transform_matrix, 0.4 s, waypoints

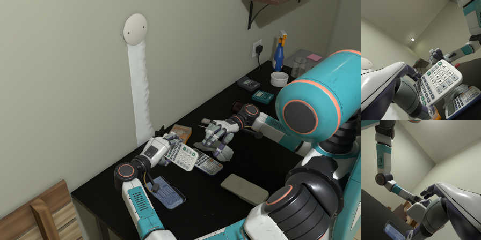R 459 -83 152, 11 81 -57, 1 58 82, 91, tips 15 -6 122, 24 100 120, 6 101 123, -9 31 79, -18 32 70. L 562 4 145, 11 -80 -58, 5 59 -80, 70, tips 15 -4 123, 24 -90 123, 6 -89 123, -8 -29 65, -17 -31 57. Camera -84 690 959, 54 -60 -59, -75 -66 -1
right matrix: -0.994 0.011 0.111 0.459 0.097 0.576 0.811 -0.083 -0.055 0.817 -0.574 0.152; gripper: 0.091; thumb: 0.015 -0.006 0.122; index: 0.024 0.100 0.120; middle: 0.006 0.101 0.123; ring: -0.009 0.031 0.079; little: -0.018 0.032 0.070
left matrix: -0.993 0.049 0.110 0.562 -0.060 0.591 -0.804 0.004 -0.105 -0.805 -0.584 0.145; gripper: 0.070; thumb: 0.015 -0.004 0.123; index: 0.024 -0.090 0.123; middle: 0.006 -0.089 0.123; ring: -0.008 -0.029 0.065; little: -0.017 -0.031 0.057

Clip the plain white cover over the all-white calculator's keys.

right matrix: -0.995 0.011 0.097 0.422 0.068 0.791 0.607 -0.102 -0.070 0.611 -0.788 0.132; gripper: 0.092; thumb: 0.015 -0.007 0.122; middle: 0.006 0.100 0.123; ring: -0.008 0.031 0.077; little: -0.018 0.033 0.070
left matrix: -0.991 0.070 0.116 0.554 -0.015 0.795 -0.606 -0.010 -0.135 -0.602 -0.787 0.125; gripper: 0.056; thumb: 0.017 -0.040 0.116; index: 0.023 -0.072 0.124; middle: 0.006 -0.069 0.120; ring: -0.008 -0.029 0.063; little: -0.016 -0.031 0.058
